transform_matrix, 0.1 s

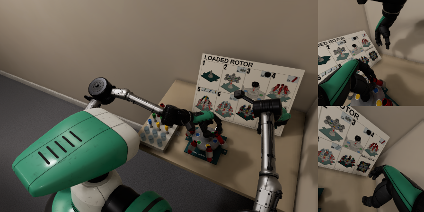R 647 -353 147, 0 -1 -100, 98 -20 0, 59, tips 15 10 124, 24 83 126, 6 84 125, -10 40 66, -21 39 59. L 551 -204 95, 10 -50 -86, -92 28 -26, 10, tips 14 -34 124, 24 -58 125, 6 -60 125, -10 -43 56, -22 -42 51. Base. Camera 85 -391 806, 47 49 -73, 62 -78 -12
right matrix: 0.195 0.981 0.000 0.647 0.981 -0.195 -0.006 -0.353 -0.006 0.001 -1.000 0.147; gripper: 0.059; thumb: 0.015 0.010 0.124; index: 0.024 0.083 0.126; middle: 0.006 0.084 0.125; ring: -0.010 0.040 0.066; little: -0.021 0.039 0.059
left matrix: -0.372 -0.923 0.097 0.551 -0.822 0.279 -0.496 -0.204 0.431 -0.265 -0.863 0.095; gripper: 0.010; thumb: 0.014 -0.034 0.124; index: 0.024 -0.058 0.125; middle: 0.006 -0.060 0.125; ring: -0.010 -0.043 0.056; little: -0.022 -0.042 0.051
base: 0.000 0.000 0.000

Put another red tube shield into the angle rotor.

right middle: 0.006 0.083 0.126
left matrix: -0.372 -0.923 0.098 0.553 -0.822 0.279 -0.497 -0.214 0.431 -0.265 -0.862 0.076; gripper: 0.000; thumb: 0.015 -0.045 0.121; index: 0.022 -0.053 0.123; middle: 0.006 -0.054 0.122; ring: -0.011 -0.042 0.056
